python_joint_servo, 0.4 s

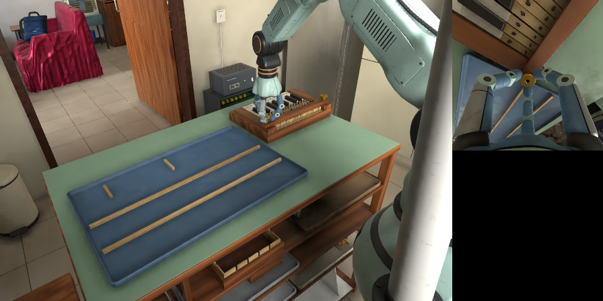R joints 10 45 81 1 48 167, 572 -108 907, 0 0 -100, -100 -3 0, 21, tips 0 -19 145, 16 9 146, -15 9 146. Torso joints 305. Base. Camera -159 542 1415, 70 -46 -55, -57 -82 -5
arm.servo_j([0.183, 0.787, 1.418, 0.024, 0.837, 2.909])
arm.gripper.move(0.021)
arm.move_thumb(0.000, -0.019, 0.145)
arm.move_index(0.016, 0.009, 0.146)
arm.move_middle(-0.015, 0.009, 0.146)
torso.move(0.305)
base.move(0.000, 0.000, 0.000)

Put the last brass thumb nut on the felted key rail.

arm.servo_j([0.183, 0.786, 1.419, 0.024, 0.837, 2.940])
arm.gripper.move(0.007)
arm.move_thumb(0.000, -0.011, 0.142)
arm.move_index(0.005, 0.004, 0.141)
arm.move_middle(-0.005, 0.002, 0.141)
